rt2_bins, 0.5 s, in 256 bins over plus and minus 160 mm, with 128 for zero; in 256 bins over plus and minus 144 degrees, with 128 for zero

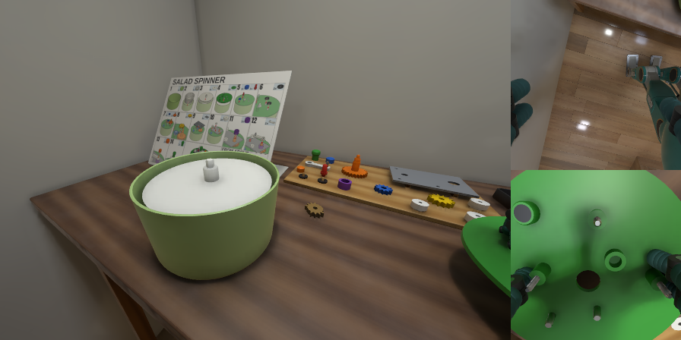R 359 -261 75, 0 1 -100, 83 56 0, 103, tips 0 -62 146, 12 52 148, -12 65 146. L 233 419 302, 1 0 -100, -1 -100 0, 112, tips 0 65 146, 12 -64 147, -12 -64 147. Base. Head 14 24. Camera 197 22 215, 89 22 -41, 24 -97 0

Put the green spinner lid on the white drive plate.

0 150 204 178 128 128 128 77 128 128 128 128 128 128 128 128 128 128 128 128 128 128 128 28 128 128 128 128 128 128 128 128 128 128 128 128 128 128
